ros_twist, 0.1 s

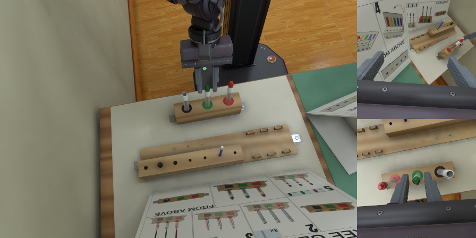R 419 -242 891, 37 -2 -93, -5 -100 0, 25. L 401 180 999, 55 -66 -51, -59 -74 33, 110. Base. Camera 740 -288 1426, -41 -6 -91, 9 99 -11

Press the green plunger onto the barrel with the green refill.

right_twist: {linear: {x: 0.000, y: 0.000, z: 0.000}, angular: {x: 0.00, y: 0.00, z: 0.00}}
right_gripper: {position: 0.026}
left_twist: {linear: {x: 0.000, y: 0.000, z: 0.000}, angular: {x: 0.00, y: 0.00, z: 0.00}}
left_gripper: {position: 0.110}
cmd_vel: {linear: {x: 0.000, y: 0.000}, angular: {z: 0.00}}
